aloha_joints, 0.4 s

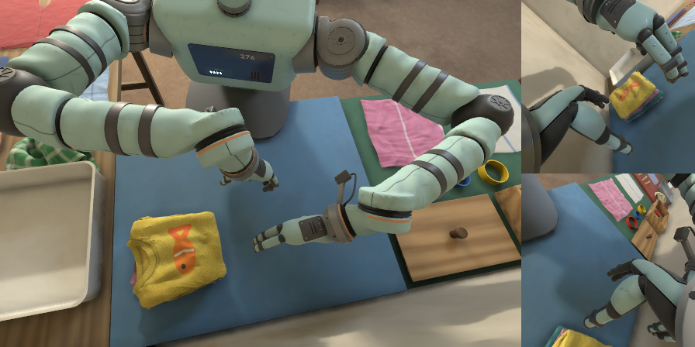R joints 118 36 -74 101 133 -85 15, 415 64 175, 8 -31 -95, -17 93 -32, 78, tips 13 -5 104, 18 86 105, 3 85 105. L joints 80 82 -56 114 131 -45 -15, 520 140 170, 10 -31 -94, -36 87 -33, 77, tips 13 5 105, 18 -84 105, 3 -85 105. Torso joints 139. Base. Camera 604 85 681, -39 1 -92, -10 99 6
[1.401, 1.434, -0.976, 1.995, 2.284, -0.793, -0.263, 0.95, 0.013, 0.005, 0.105, 0.018, -0.084, 0.105, 0.003, -0.085, 0.105, 2.063, 0.630, -1.299, 1.769, 2.317, -1.486, 0.257, 0.97, 0.013, -0.005, 0.104, 0.018, 0.086, 0.105, 0.003, 0.085, 0.105, 0.139, 0.000, 0.000, 0.000]

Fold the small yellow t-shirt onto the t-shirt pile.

[1.404, 1.591, -0.949, 2.067, 2.364, -0.875, -0.207, 1.00, 0.013, 0.010, 0.104, 0.018, -0.089, 0.104, 0.003, -0.090, 0.105, 2.085, 0.665, -1.271, 1.840, 2.288, -1.420, 0.346, 1.00, 0.013, -0.010, 0.103, 0.018, 0.089, 0.104, 0.003, 0.090, 0.105, 0.139, 0.000, 0.000, 0.000]
